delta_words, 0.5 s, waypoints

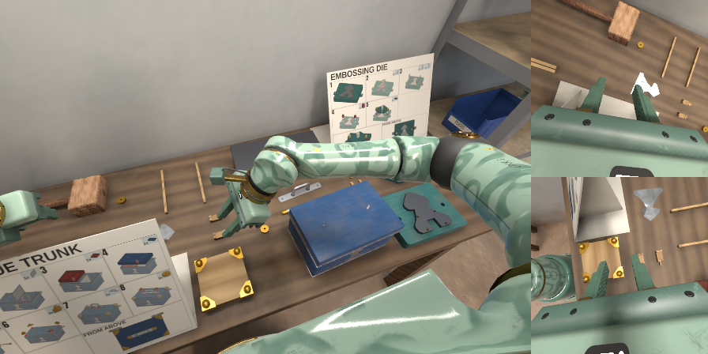R -88 500 267, -55 82 -14, -34 -7 94, 37. L -446 430 236, -22 87 44, 90 0 44, 44. Base. Camera 1502, 0 78 62, 100 0 0

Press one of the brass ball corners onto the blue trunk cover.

R left 83 down 89 near 40 tipnear 5 cw 1 tipleft 1 L right 0 tipaway 0 B500500500
